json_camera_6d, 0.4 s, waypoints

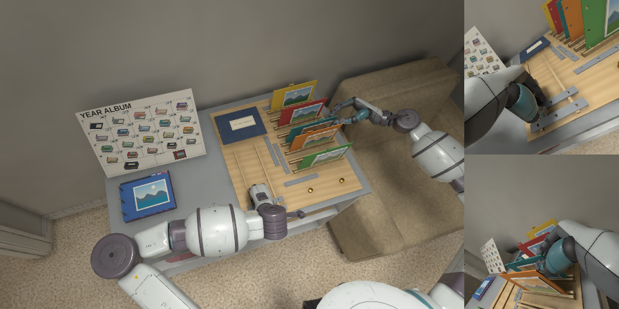R 415 -147 1114, -91 38 16, -29 -86 41, 10, tips 21 43 154, 30 73 155, 6 73 155. L 108 190 1070, 1 43 90, 30 86 -42, 13, tips 22 -41 153, 30 -74 154, 6 -74 154. Base. Camera 1080, 0 -44 -90
{"right": {"position": [0.415, -0.147, 1.114], "rotation": [-0.295, -0.323, -0.899, -0.294, -0.865, 0.407], "gripper": 0.010, "thumb": [0.021, 0.043, 0.154], "index": [0.030, 0.073, 0.155], "middle": [0.006, 0.073, 0.155]}, "left": {"position": [0.108, 0.190, 1.070], "rotation": [0.954, -0.273, 0.125, 0.300, 0.859, -0.416], "gripper": 0.013, "thumb": [0.022, -0.041, 0.153], "index": [0.030, -0.074, 0.154], "middle": [0.006, -0.074, 0.154]}, "base": [0.000, 0.000, 0.000]}

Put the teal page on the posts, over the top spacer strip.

{"right": {"position": [0.416, -0.147, 1.114], "rotation": [-0.295, -0.323, -0.899, -0.294, -0.865, 0.407], "gripper": 0.000, "thumb": [0.021, 0.052, 0.153], "index": [0.030, 0.065, 0.154], "middle": [0.006, 0.065, 0.155]}, "left": {"position": [0.108, 0.190, 1.070], "rotation": [0.954, -0.273, 0.125, 0.300, 0.859, -0.416], "gripper": 0.008, "thumb": [0.022, -0.043, 0.153], "index": [0.030, -0.069, 0.154], "middle": [0.006, -0.073, 0.154]}, "base": [0.000, 0.000, 0.000]}
